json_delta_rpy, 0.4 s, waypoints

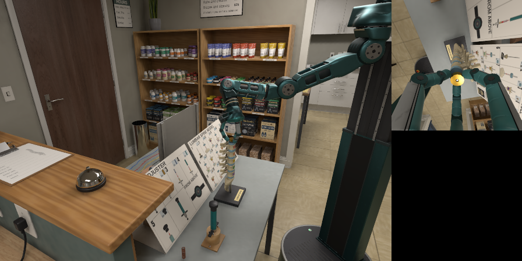R 587 -205 329, 0 0 -100, -9 -100 0, 27, tips 0 -22 152, 19 11 152, -18 11 152. Base. Camera 1144 652 780, -37 -85 -37, -91 41 -3

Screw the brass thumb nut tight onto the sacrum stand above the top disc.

{"arm": {"position": {"x": 0.9, "y": -0.5, "z": -0.3}, "rotation": {"roll": -0.3, "pitch": 0.2, "yaw": -35.0}, "grip": 0.05, "thumb": {"thumb_x": 0.0, "thumb_y": 10.3, "thumb_z": -4.1}, "index": {"index_x": -13.8, "index_y": -8.1, "index_z": -7.1}, "middle": {"middle_x": 14.3, "middle_y": -8.2, "middle_z": -7.2}}}
